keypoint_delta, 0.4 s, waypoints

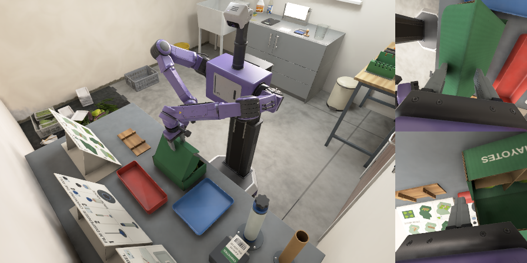R -166 945 951, -56 68 -47, 65 1 -76, 0. L -110 863 803, 10 99 10, -70 14 -70, 58. Base. Camera 1066, -1 70 72, 100 1 0

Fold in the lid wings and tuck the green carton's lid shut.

R378463471560539501568539510 L501501501501500501495502495 B500500500
